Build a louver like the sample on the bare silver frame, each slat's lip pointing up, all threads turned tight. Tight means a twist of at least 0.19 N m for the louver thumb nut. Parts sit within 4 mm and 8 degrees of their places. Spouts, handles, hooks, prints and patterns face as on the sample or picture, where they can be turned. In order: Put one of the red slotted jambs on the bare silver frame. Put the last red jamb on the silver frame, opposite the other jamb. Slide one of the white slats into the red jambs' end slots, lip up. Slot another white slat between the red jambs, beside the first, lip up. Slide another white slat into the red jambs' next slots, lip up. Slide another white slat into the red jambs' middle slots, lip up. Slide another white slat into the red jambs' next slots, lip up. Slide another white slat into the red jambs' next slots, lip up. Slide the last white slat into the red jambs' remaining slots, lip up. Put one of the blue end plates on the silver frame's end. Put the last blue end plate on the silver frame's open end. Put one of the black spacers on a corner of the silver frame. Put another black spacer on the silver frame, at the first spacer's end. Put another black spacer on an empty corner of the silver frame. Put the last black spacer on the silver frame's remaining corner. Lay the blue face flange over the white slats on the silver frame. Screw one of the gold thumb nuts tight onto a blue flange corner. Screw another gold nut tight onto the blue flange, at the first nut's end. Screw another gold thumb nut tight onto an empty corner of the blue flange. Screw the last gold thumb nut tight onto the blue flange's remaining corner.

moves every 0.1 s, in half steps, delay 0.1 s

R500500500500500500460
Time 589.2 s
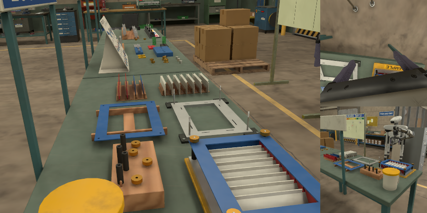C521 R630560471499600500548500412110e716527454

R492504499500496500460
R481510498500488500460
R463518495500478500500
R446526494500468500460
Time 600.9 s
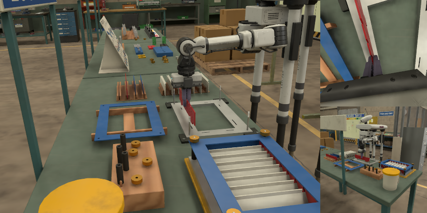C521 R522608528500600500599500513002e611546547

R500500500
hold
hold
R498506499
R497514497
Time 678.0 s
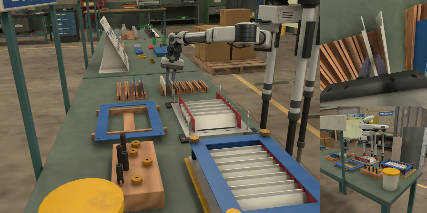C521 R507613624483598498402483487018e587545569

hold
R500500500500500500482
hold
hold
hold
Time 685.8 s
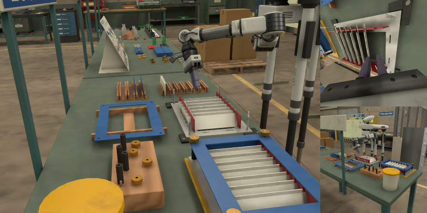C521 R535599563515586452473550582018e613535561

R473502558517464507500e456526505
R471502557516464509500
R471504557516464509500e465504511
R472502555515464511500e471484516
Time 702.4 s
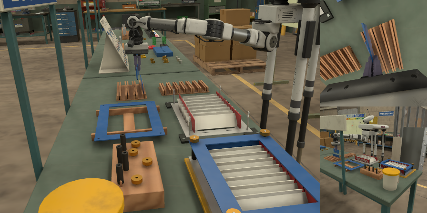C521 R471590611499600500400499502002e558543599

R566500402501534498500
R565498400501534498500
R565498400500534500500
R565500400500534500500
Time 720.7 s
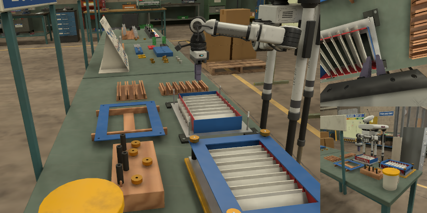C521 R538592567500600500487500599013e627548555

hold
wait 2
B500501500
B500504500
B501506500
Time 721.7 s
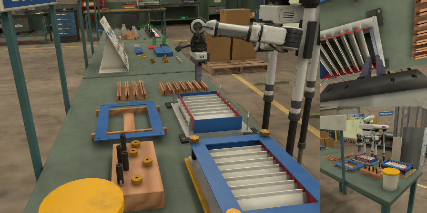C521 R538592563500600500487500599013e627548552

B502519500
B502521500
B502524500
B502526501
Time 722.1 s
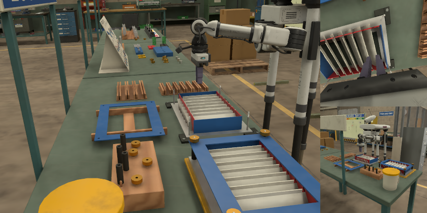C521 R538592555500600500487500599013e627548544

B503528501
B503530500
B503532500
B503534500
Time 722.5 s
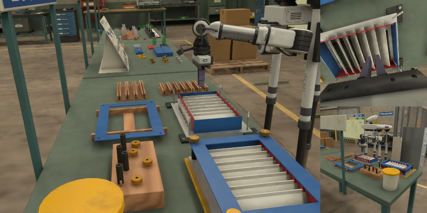C521 R538592544500600500487500599013e627548533

B504535501
B504537500
B504539500
B504541500
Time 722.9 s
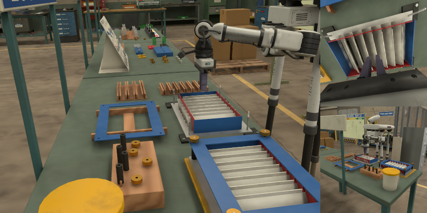C521 R539592529500600500487500599013e628548519

B504542501
B504543501
B504544500
B504546500
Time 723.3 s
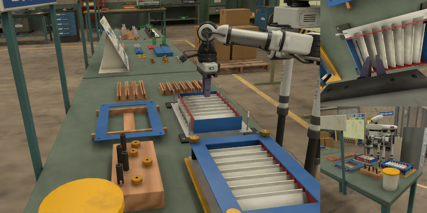C521 R540592511500600500486500599013e628548502

B504547500
B505548501
B505548501
B505548501
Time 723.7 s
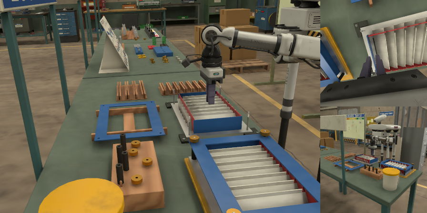C521 R540592492500600500486500599013e629548483

B505549500
B505549500
B505550500
B504550501
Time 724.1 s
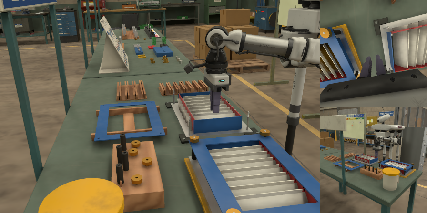C521 R541592472500600500486500599013e630548463

B504550501
B505549500
B505548500
B505548500
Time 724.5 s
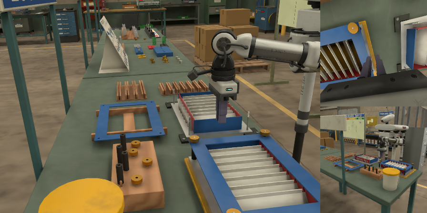C521 R542592451500600500486500599013e631548442

B504548501
B505547500
B505546500
B505545500
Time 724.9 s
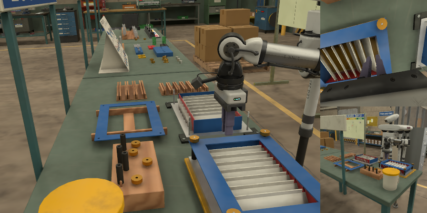C521 R542592432500600500486500599013e631548423

B504544501
B504543501
B504542501
B504540500
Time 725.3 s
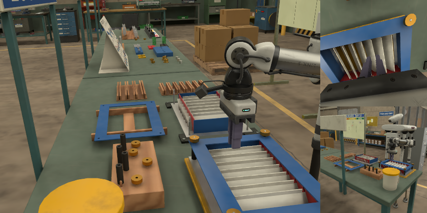C521 R543592414500600500486500599013e632548405

B503538500
B503536500
B503535500
B503533500
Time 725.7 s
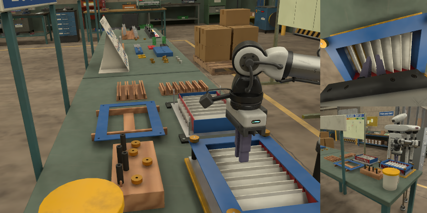C521 R544592398500600500486500599013e633548389

B503531500
B503529501
B503527501
B503525500
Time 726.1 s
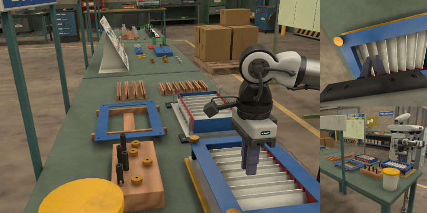C521 R544592386500600500486500599013e633548376

B502522500
B502520500
B501518500
B502515500
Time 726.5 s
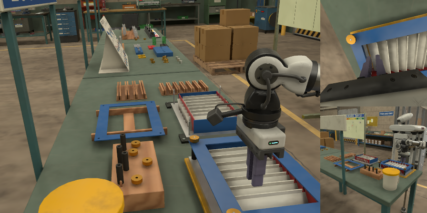C521 R544592377500600500486500599013e633548366

B501513500
B501510500
B501508500
B501505500
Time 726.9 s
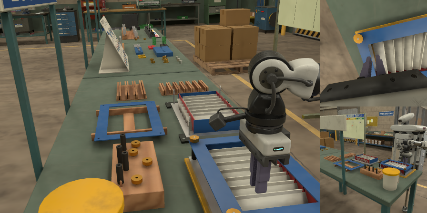C521 R545592372500600500486500599013e634548361

hold
hold
hold
R481498509500502500514
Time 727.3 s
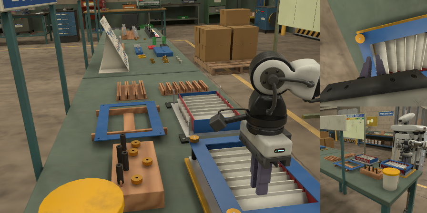C521 R545592371500600500486500599013e634548360

R460498517
R429500533500504500500
R410500542500504500500
R394500548500506500500
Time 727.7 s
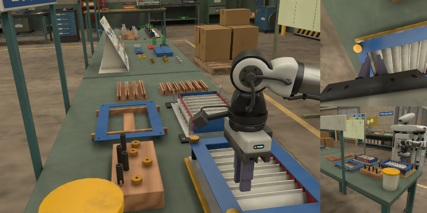C521 R535592375500600500488500599026e626548361

R392500547500506500500
R392500549499508502500
R392500549499508502500
R390500548499506502500
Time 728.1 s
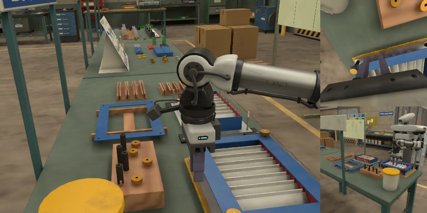C521 R513592385500600501492499600027e604547367

R390500548500506500500
R390500548499506502500
R392500549499508502500
R392500547499506502500
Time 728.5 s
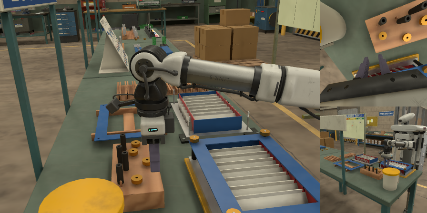C521 R491592395500600501497499600027e582547380

R398500545499506502500
R419502537
R444500524497504501500
R469500511
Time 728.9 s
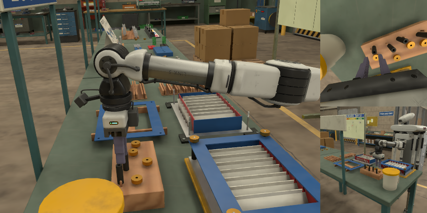C521 R473592404500600501500499600027e564548402

R485500504
hold
hold
hold
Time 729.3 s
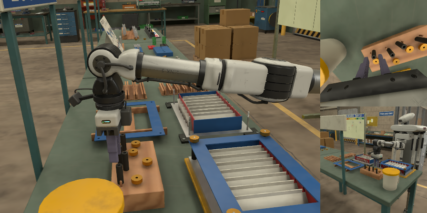C521 R470592405500600500501500600027e559548409

R504512500
R509524500
R510538498
R507544499
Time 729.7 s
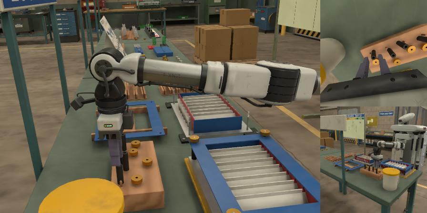C521 R471595405500600500501500600027e560549407

R503542499
R500532500
R500516500
hold
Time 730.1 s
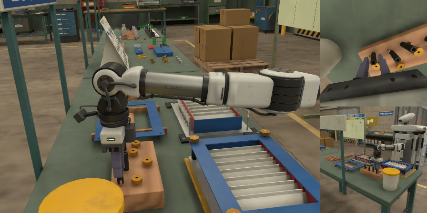C521 R471603405500600500501500600027e562553403

hold
R500500500500500500473
hold
hold
hold
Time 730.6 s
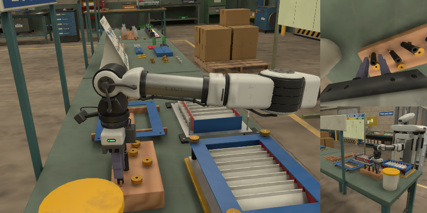C521 R472603405500600500501500600020e562553403

hold
hold
R500496500
R500480500
R499458502
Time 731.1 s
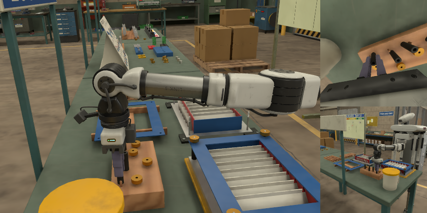C521 R472603405500600500501500600014e562553403

R504432517
R508420536
R516440573
R524472600
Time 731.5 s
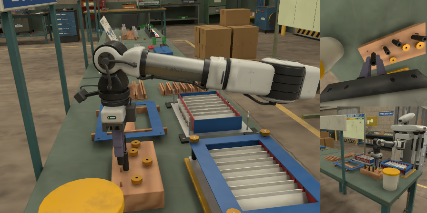C521 R473589410499600500501500600014e562547405

R529496615501500498500
R529504615
R528504617
R528504617
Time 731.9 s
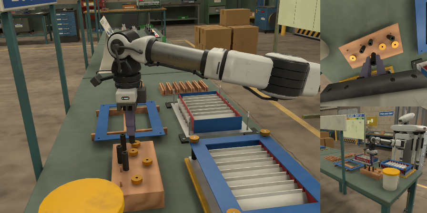C521 R478588432500600500501500600014e563545404

R530504618
R530504618
R528502617
R528502617
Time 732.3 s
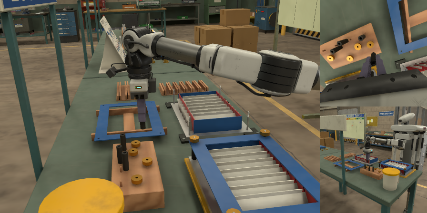C521 R484589456500600500501500600014e561544408

R529504615e477506547
R529504615
R526504616
R526502616
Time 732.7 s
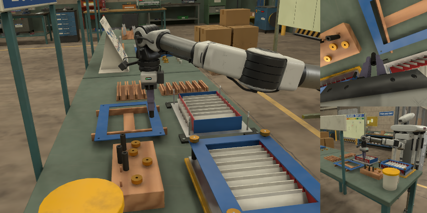C521 R490589480500600500501500600014e557545418

R528502617
R529502615
R529502615
R527502614
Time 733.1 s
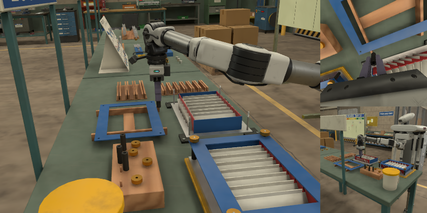C521 R496590503500600500501500600014e553544432

R528502617
R528504617
R528504617
R526504616
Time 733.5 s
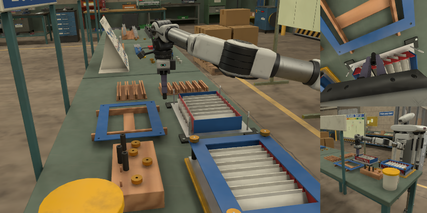C521 R502591527501600500501500600014e551544450

R526502616502502501500
R528502617
R528502612
R526502607
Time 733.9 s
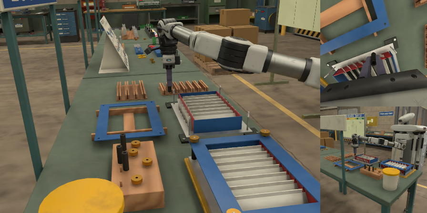C521 R508591551501600501502499600014e554545471

R520502585
R513500560
R506500531
R503500514
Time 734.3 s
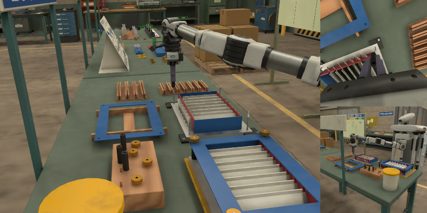C521 R511592566501600501502499600014e562547491

R500500504
hold
hold
hold
R500510500
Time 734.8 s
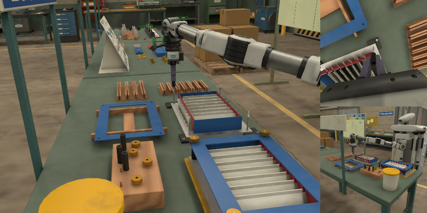C521 R512592567501600501502499600014e563547494

R500520500
R500526500
R501522498
hold
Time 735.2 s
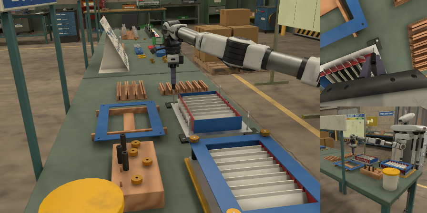C521 R512595567501600501502499600014e562549493

R500504500
hold
hold
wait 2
R500514500
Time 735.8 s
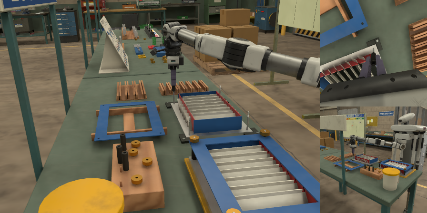C521 R512597567501600501502499600014e562549492

R500530500
R500542500
R500546500
R500550500
